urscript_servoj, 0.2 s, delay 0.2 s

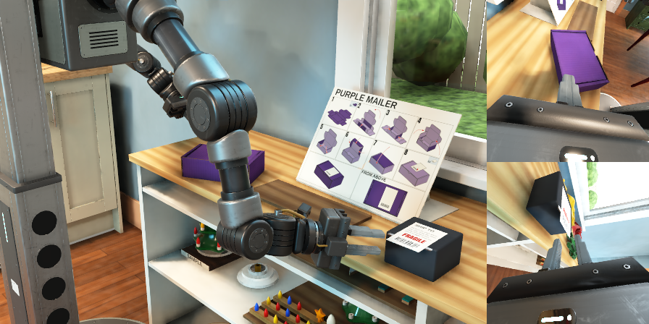R joints -6 61 -84 53 75 -27 14, 294 -756 90, 83 -53 -18, 15 -9 98, 26. L joints 61 37 -105 94 -12 8 52, 477 62 125, 8 -82 -57, -99 -10 0, 0. Torso joints 857. Base. Camera -579 -1349 634, 62 71 -34, 75 -66 -1
servoj([-0.1008, 1.0667, -1.4649, 0.9301, 1.3038, -0.4755, 0.2519]) # right
rq_move(195) # right
servoj([1.0567, 0.6398, -1.8311, 1.6343, -0.2172, 0.1467, 0.9017]) # left
rq_move(255) # left
set_torso([0.857])
set_base([0.000, 0.000, 0.0000])

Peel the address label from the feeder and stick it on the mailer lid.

servoj([-0.0589, 1.0415, -1.4501, 0.8332, 1.2285, -0.4197, 0.3137]) # right
servoj([1.0534, 0.6387, -1.8312, 1.6300, -0.2143, 0.1497, 0.8993]) # left
rq_move(254) # left
set_base([0.000, 0.000, 0.0001])
